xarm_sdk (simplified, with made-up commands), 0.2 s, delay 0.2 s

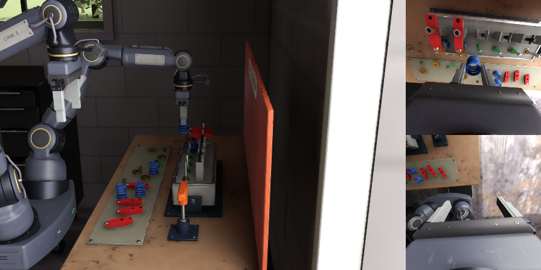R 309 -275 437, 0 0 -100, 0 -100 0, 110. L 536 323 234, 0 0 -100, -1 -100 0, 35. Base. Camera 672 -1368 738, -4 95 -32, 100 4 -1
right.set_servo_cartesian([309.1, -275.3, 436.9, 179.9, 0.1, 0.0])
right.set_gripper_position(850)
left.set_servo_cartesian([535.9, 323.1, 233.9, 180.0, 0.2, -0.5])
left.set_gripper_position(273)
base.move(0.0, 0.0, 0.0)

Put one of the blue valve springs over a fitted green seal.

right.set_servo_cartesian([309.1, -275.4, 436.8, 180.0, 0.1, 0.0])
left.set_servo_cartesian([556.8, 303.0, 209.3, 179.9, 0.0, -0.4])
left.set_gripper_position(197)
